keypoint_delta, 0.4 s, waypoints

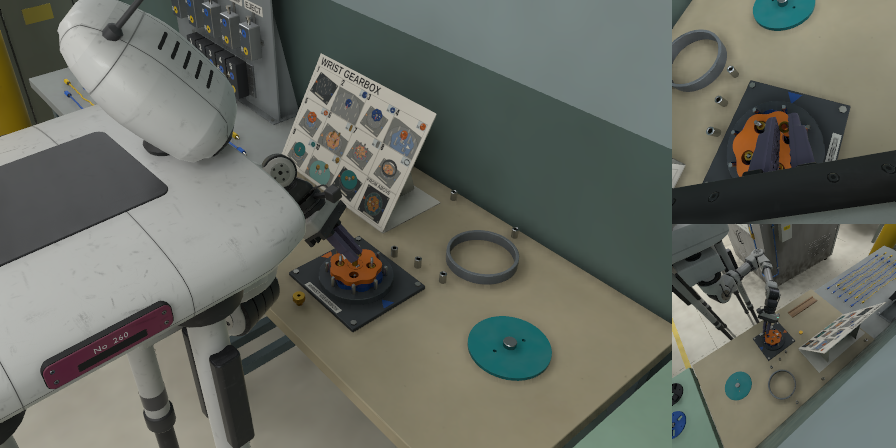R 21 887 1040, 64 72 -25, -37 1 -93, 12. Base. Camera 998, -1 62 79, 100 2 0

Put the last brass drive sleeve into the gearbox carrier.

R499515501496499489504499511 B500500500
